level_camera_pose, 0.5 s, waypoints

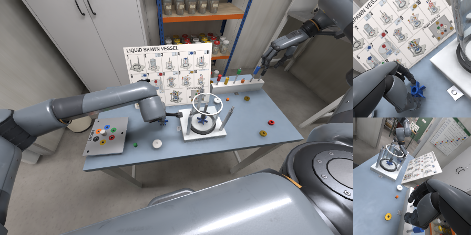R 435 313 529, 0 100 -1, -100 0 9, 25, tips 16 26 123, 25 67 124, 6 67 124, -13 40 66. L -71 499 358, 0 100 0, 11 0 -99, 21, tips 17 -20 123, 26 -72 125, 6 -43 75, -13 -40 66. Base. Head -15 54. Camera 533, 0 81 59, 100 0 0
R609578382500600499400500509025t500500500i500500500m500500500r500500500 L482625340500600500511500401021t500500500i500500500m500500500r500500500 B500500500 E500500

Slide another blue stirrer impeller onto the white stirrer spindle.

L482627340500600500511500401010t500493500i500511500
